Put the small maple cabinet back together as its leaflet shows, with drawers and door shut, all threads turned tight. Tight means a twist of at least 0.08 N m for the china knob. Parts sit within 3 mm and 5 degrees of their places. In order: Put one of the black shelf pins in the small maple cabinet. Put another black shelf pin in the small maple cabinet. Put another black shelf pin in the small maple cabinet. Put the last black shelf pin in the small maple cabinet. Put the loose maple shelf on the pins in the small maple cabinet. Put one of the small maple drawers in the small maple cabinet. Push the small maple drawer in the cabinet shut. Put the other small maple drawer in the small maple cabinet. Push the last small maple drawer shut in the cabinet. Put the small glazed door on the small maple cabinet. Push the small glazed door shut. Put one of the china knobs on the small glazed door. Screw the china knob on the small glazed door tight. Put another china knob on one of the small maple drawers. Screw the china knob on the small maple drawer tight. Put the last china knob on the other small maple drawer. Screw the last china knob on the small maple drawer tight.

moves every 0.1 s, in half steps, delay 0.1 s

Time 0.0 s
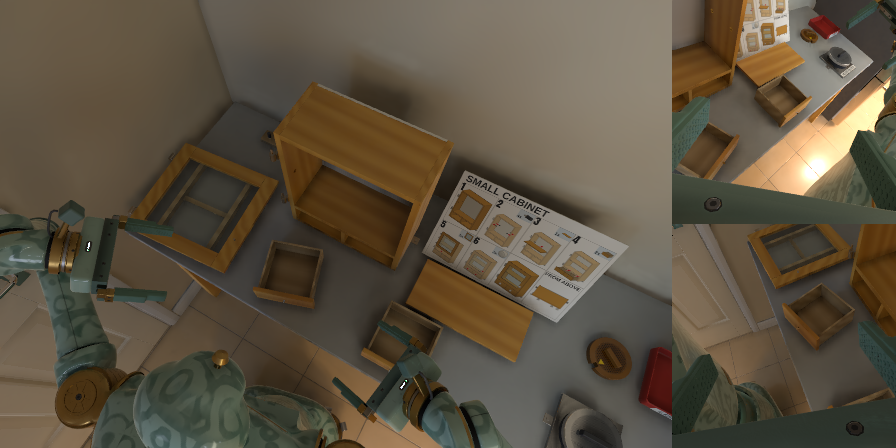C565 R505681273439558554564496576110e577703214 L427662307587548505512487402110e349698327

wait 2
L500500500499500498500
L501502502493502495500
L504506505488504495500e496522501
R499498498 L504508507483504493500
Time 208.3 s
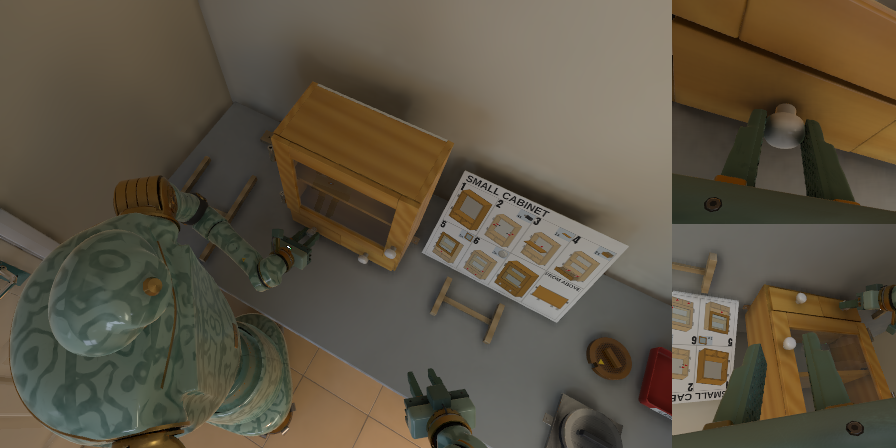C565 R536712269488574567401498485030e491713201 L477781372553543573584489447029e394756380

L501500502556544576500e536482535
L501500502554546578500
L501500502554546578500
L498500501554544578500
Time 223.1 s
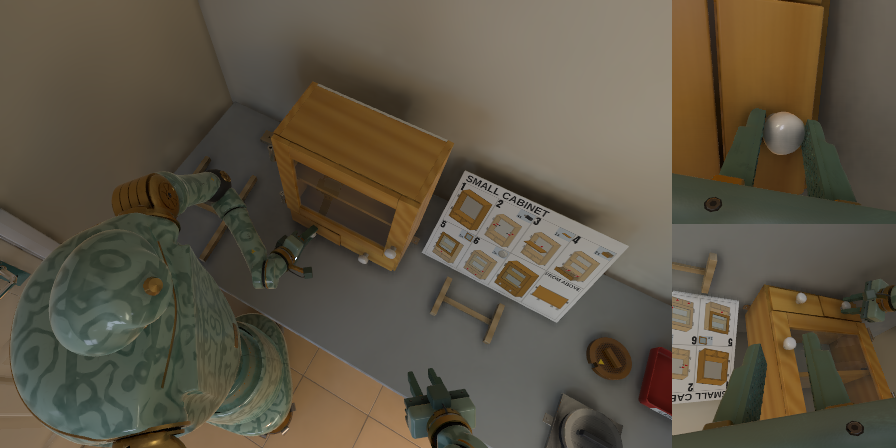C565 R537713269488574567401498485030e491713201 L478782372553543573457588480030e411747394

L500496500557546578500
L501496502557546578500e539476514
L501498502553542573500
L501498502534526545500
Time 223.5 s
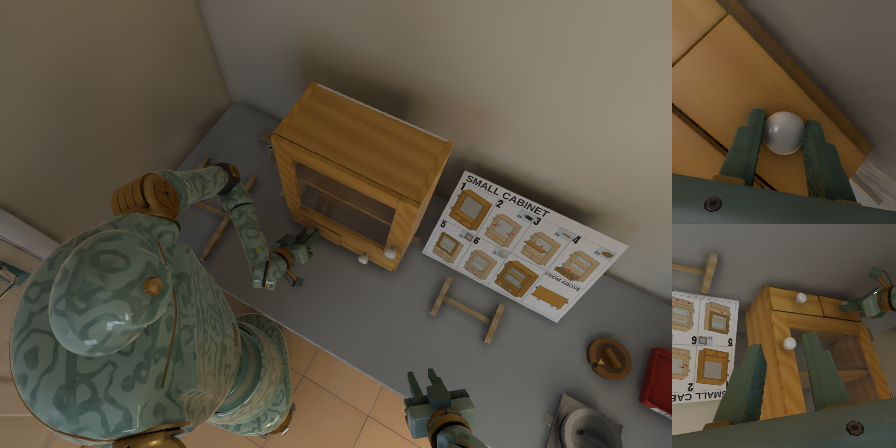C565 R536712269488574567401498485030e491713201 L478782372553543573417546533030e418742397

L502498499512510514500
hold
L499498498
L499498498495498494512
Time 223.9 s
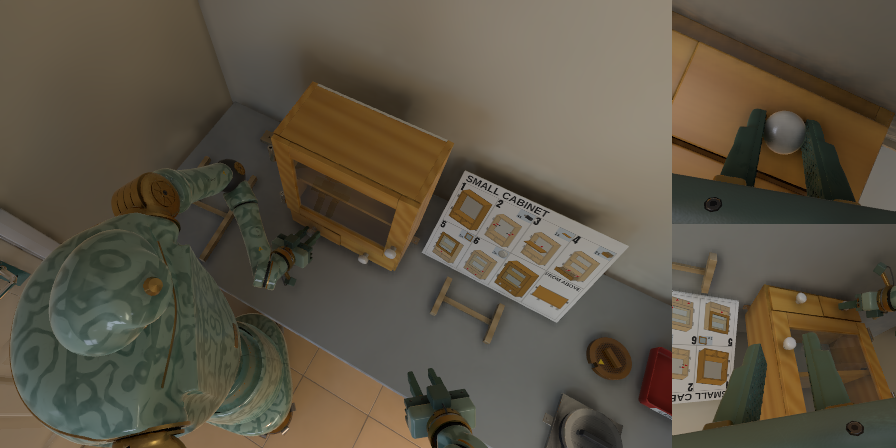C565 R537712269488574567401498485030e491713201 L478782372553543573416522549029e421741397

L499498498475482466500
L499500498455464436500
L498500501446456422500
L498500501445454421500
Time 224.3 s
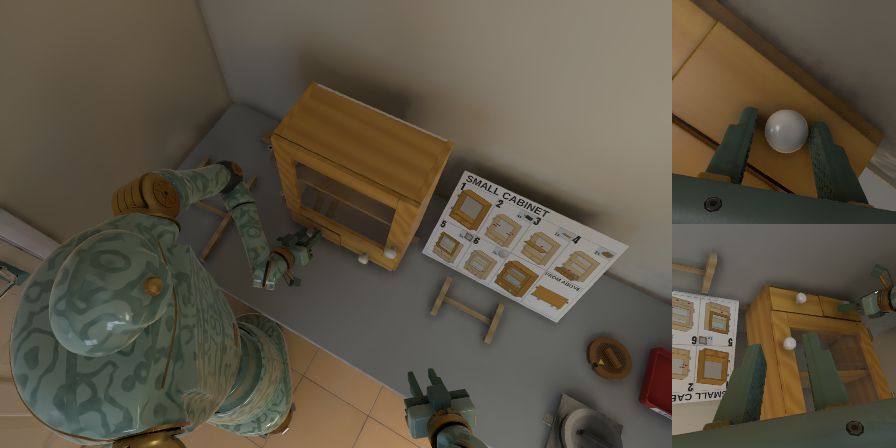C565 R537713269488574567401498485030e491713201 L478781372554543573419550530041e418743397

L499500498444456424500
L500500500445456421500
L498498501445456421500
L498500501445456421500
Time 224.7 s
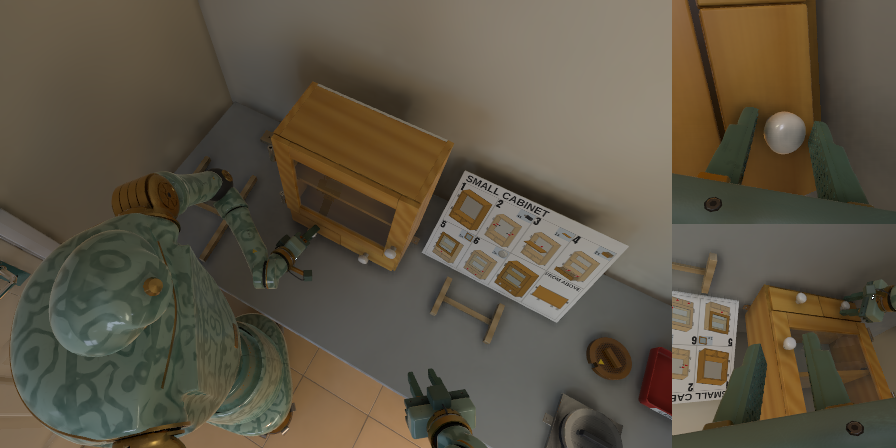C565 R537713269488574567401498485030e491713201 L478781372553543573462589476041e411747393

L498500501443454419500e471514482
L500500500445456421500
L498500501445456421500
L498500501445456421500
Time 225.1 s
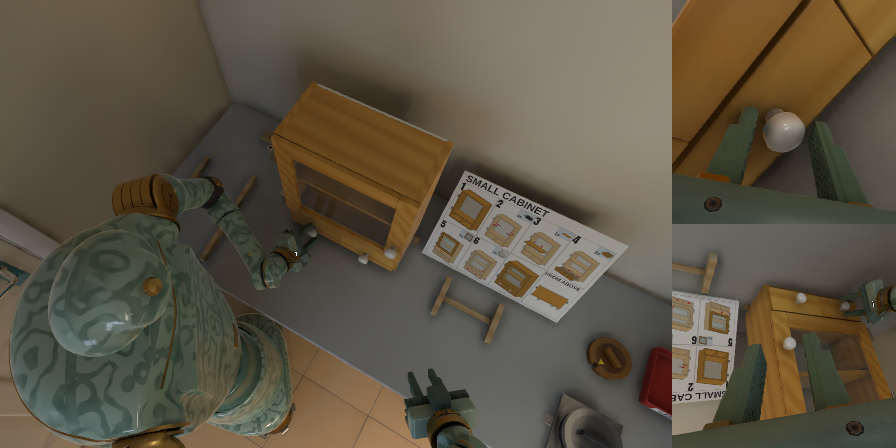C565 R537712269488574567401498485030e491713201 L478781372553542573529572437041e404751389

L500498500445456421500
L499498498443456422500
L499498498445454421500
L499500498445454421500
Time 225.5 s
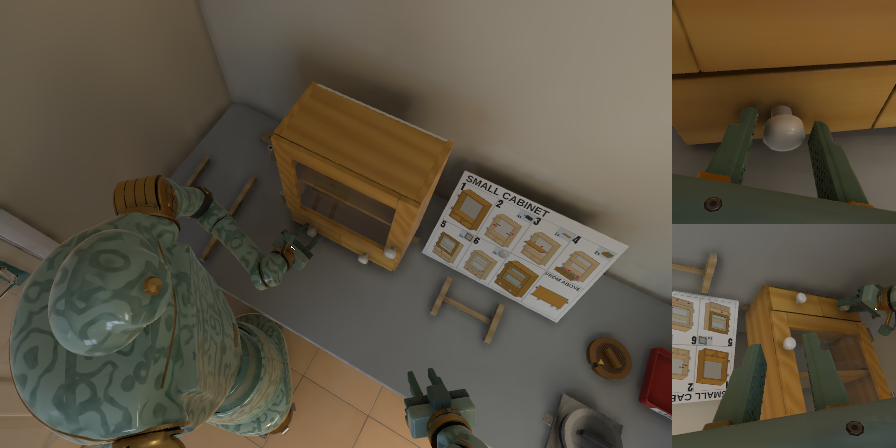C565 R537713269488574567401498485030e491713201 L478781373553543573578510438041e396755383

L499500498446456422500e472512468
L500498500445456421500
L500498500445456421500
L497500500445454421500
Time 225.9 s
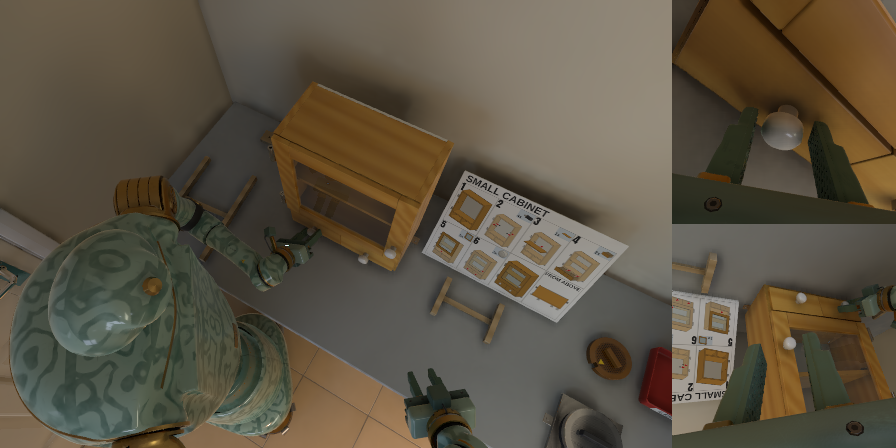C565 R537712269488574567401498485030e491713201 L478781373553542574578441477041e390758375

L499500498446456422500
L500500500445456421500e477508459
L498498501445456421500
L498498501443456422500
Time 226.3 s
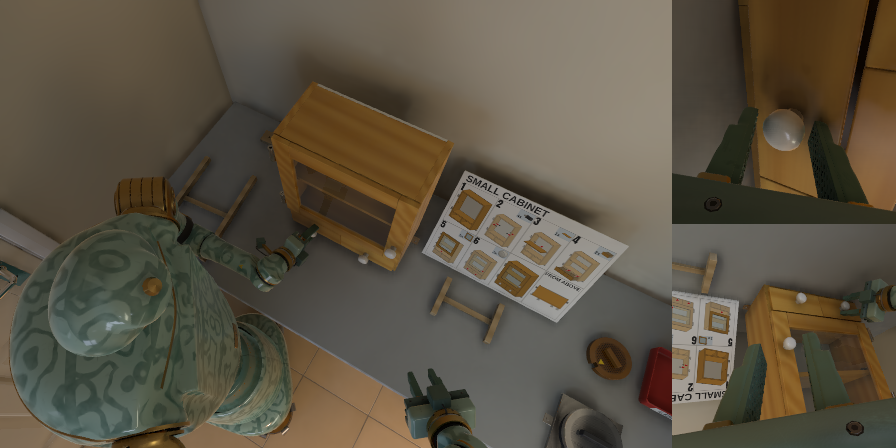C565 R537713269488574567401498485030e491713201 L478781373553542574529409531041e384760365

L498500501443456422500e482504452
L498500501445454421500
L498500501446456422500
L500500500445456421500e488498452
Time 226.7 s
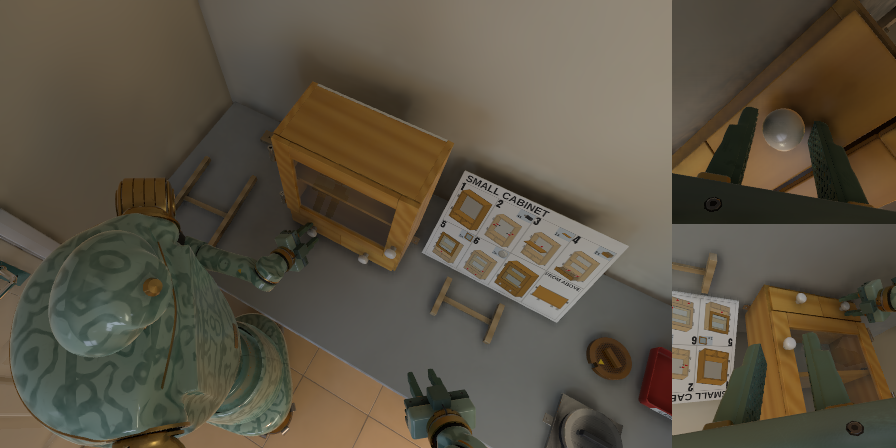C565 R536713269488574567401498485030e491713201 L478781373552542574462434564041e380761353

L499500498445456421500
L499500498449458426500
L499498498469474455500
L500498500488492484500
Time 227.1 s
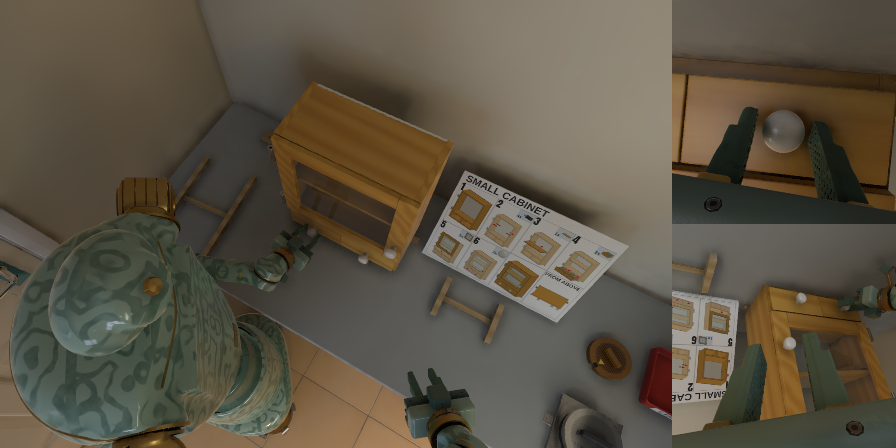C565 R536712269488574567401498485030e491713201 L477781374552542575419497558041e377760342

hold
hold
L499500498525520534485e504502529
L499500498548538567500
